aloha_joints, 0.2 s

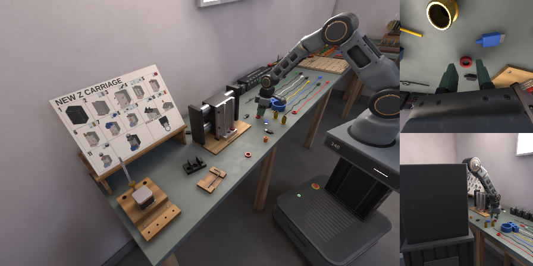R joints 69 41 102 8 30 -35, 245 -450 44, 11 -10 -99, 65 76 0, 39. Torso joints 479. Base. Camera 921 276 637, -29 -74 -61, -90 42 -8
[1.206, 0.709, 1.788, 0.135, 0.519, -0.610, 0.41, 0.479, 0.000, 0.000, 0.000]

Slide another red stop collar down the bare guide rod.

[1.208, 0.739, 1.778, 0.141, 0.499, -0.618, 0.41, 0.479, 0.000, 0.000, 0.000]
